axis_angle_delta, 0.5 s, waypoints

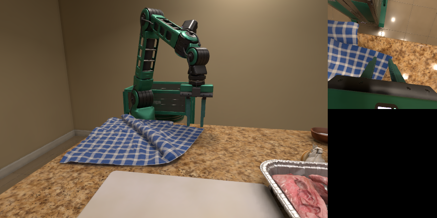R 626 293 940, 0 0 -100, -1 100 0, 44. Camera 1426 323 1207, -95 -20 -25, -20 98 0

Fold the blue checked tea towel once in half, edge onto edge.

position: 0.0 -0.1 -1.9; rotation: 0.37 0.22 0.90 0.1
